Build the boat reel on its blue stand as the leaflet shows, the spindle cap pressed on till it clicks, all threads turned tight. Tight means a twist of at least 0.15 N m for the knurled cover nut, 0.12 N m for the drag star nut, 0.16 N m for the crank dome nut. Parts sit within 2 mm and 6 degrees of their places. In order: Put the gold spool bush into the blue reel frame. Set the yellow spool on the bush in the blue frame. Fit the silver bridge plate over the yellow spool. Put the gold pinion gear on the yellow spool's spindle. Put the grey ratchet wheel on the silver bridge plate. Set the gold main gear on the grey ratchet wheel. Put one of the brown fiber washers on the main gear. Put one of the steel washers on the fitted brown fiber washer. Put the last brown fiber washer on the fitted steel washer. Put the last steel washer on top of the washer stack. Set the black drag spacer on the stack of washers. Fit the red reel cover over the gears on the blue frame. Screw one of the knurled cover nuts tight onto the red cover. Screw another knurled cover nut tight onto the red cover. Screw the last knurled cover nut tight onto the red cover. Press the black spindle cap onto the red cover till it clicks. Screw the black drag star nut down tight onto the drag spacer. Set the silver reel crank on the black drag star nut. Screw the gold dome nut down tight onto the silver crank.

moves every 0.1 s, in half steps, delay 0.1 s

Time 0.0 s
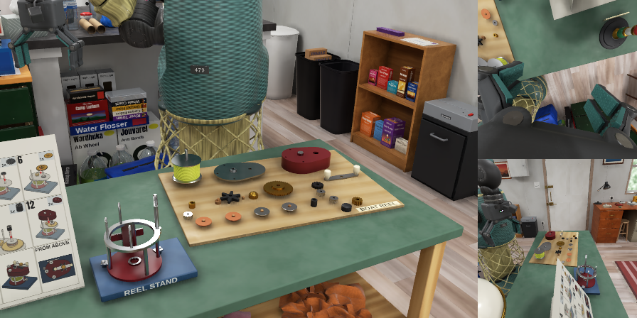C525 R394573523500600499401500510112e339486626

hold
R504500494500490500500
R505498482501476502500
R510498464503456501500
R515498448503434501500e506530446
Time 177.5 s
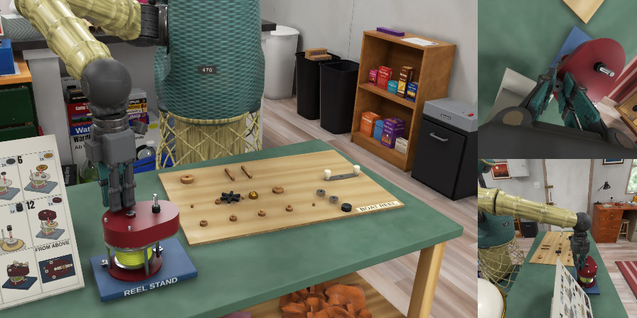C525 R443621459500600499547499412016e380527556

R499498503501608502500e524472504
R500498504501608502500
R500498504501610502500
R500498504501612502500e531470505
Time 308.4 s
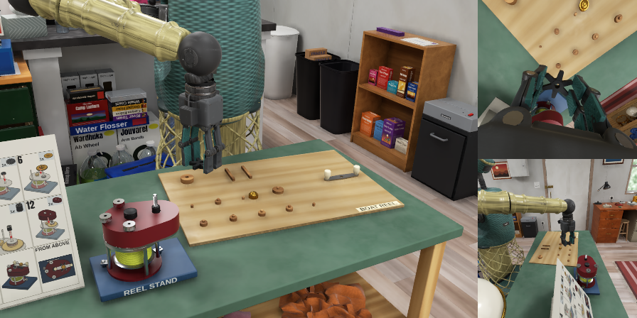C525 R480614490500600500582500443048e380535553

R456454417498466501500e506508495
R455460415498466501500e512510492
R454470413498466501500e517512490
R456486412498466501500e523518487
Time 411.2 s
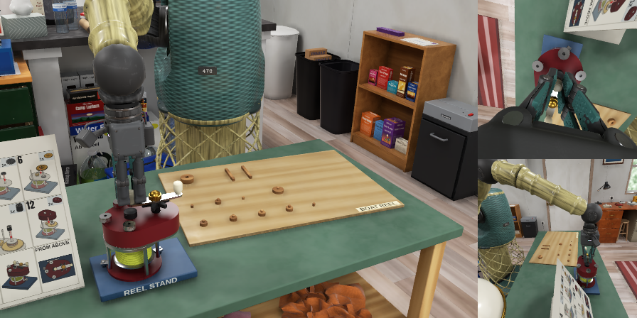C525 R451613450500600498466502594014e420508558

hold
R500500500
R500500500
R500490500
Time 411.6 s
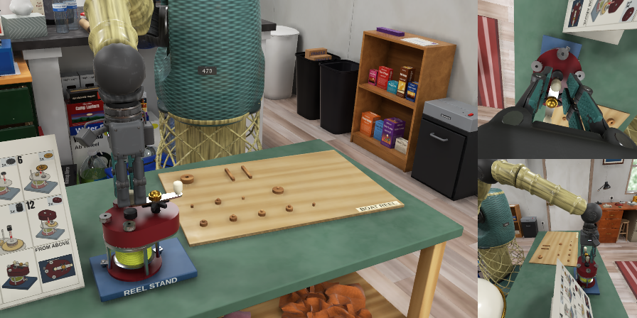C525 R451613450500600499466501594030e420508558

R500474500
R500452500
R500430500
R501414502
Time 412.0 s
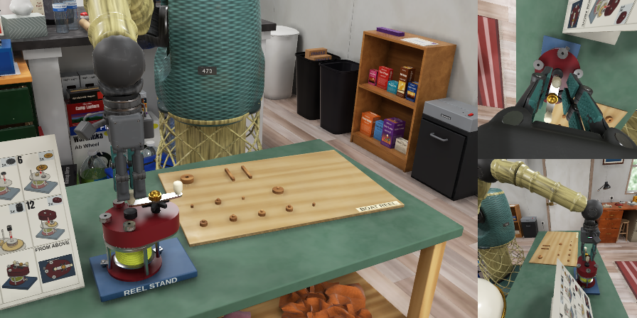C525 R451606450500600499466501594030e420505560

R501406502e497472517
R500410500e496476515
R499424498e499482512
R502446499
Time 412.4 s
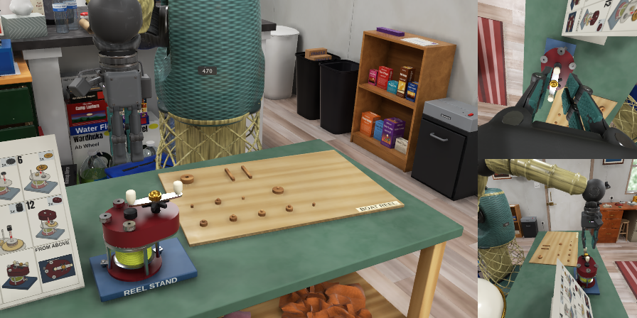C525 R451588450500600498466501594030e420500564

R503466501
hold
R500496500
hold
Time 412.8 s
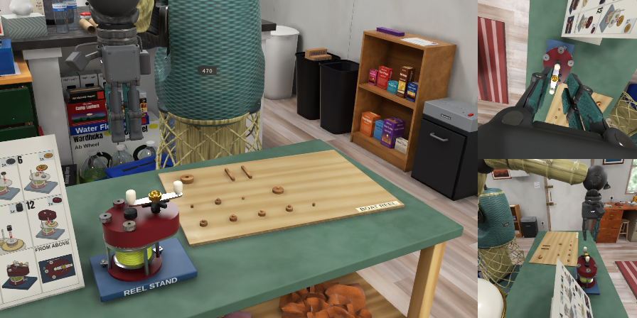C525 R451580450500600499466501594030e420498565

hold
hold
hold
hold
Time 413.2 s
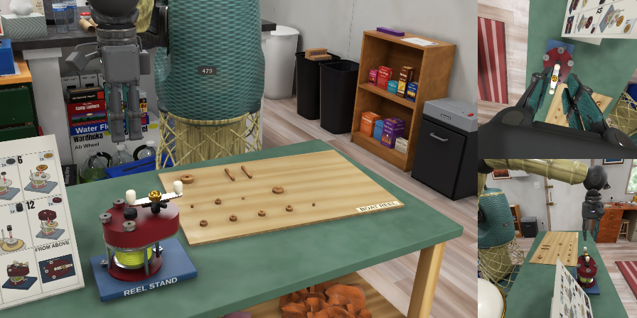C525 R451580450500600499466501594030e420498565

hold
hold
hold
hold
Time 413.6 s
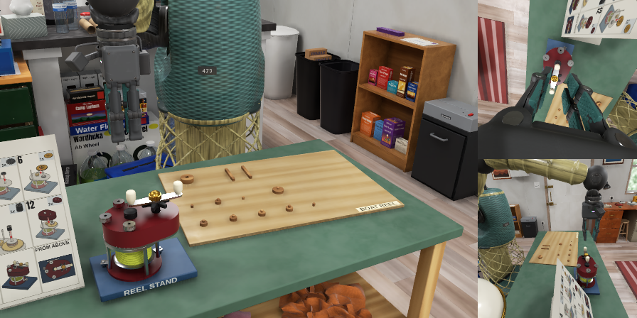C525 R451580450500600499466501594030e420498565

done
